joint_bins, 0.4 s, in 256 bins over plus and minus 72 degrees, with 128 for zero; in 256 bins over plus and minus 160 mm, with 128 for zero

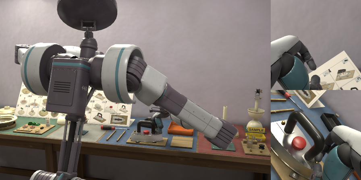R joints 52 49 -48 114 44 -63 19, 643 -158 61, 0 -1 -100, 84 54 -1, 0, tips 25 45 133, 27 70 135, 9 53 90. L joints 117 54 -101 106 37 -56 74, 849 245 343, 36 2 -93, -93 -4 -37, 5, tips 25 -40 134, 26 -77 136, 9 -54 92. Torso joints 507. Base. Camera -988 -625 677, 92 35 -20, 36 -93 0

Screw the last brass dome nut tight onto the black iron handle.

120 110 133 134 79 79 199 0 128 129 127 128 126 127 128 129 124 128 128 128 128 128 128 128 11 128 128 128 128 128 128 128 128 128 128 128 128 128
